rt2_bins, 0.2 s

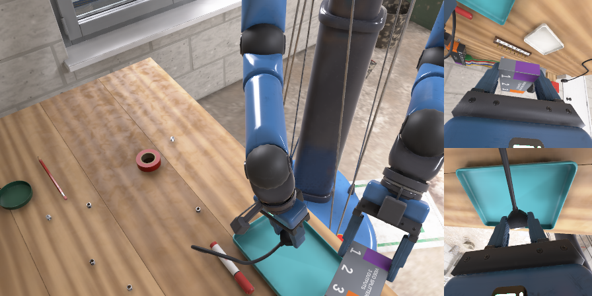R 520 -34 925, -8 25 -96, -50 -85 -18, 39. L 609 100 1050, 65 -18 -74, 26 97 0, 70. Base. Camera 991 -23 1683, -64 -21 -74, -30 96 -1

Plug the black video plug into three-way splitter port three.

0 128 125 156 106 135 120 176 128 128 128 128 128 128 93 128 128 128
